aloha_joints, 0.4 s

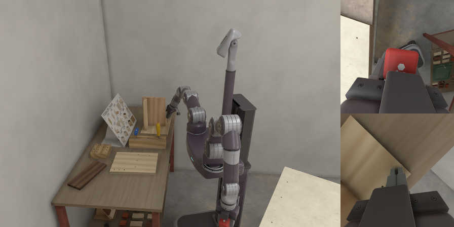R joints 87 67 18 46 31 30 -60, 146 -803 797, 27 -36 -89, -79 -61 0, 6. L joints 85 14 32 119 1 14 -35, 87 468 872, 1 1 -100, 77 -64 0, 46. Torso joints 688. Base. Camera 494 1296 1908, -15 -88 -45, -98 17 0
[1.479, 0.252, 0.565, 2.076, 0.021, 0.240, -0.619, 0.49, 1.524, 1.176, 0.318, 0.798, 0.540, 0.518, -1.040, 0.06, 0.688, 0.000, 0.000, 0.000]

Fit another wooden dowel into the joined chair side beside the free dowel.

[1.479, 0.250, 0.564, 2.078, 0.023, 0.239, -0.622, 0.38, 1.526, 1.178, 0.319, 0.795, 0.543, 0.524, -1.052, 0.24, 0.689, 0.000, 0.000, 0.000]
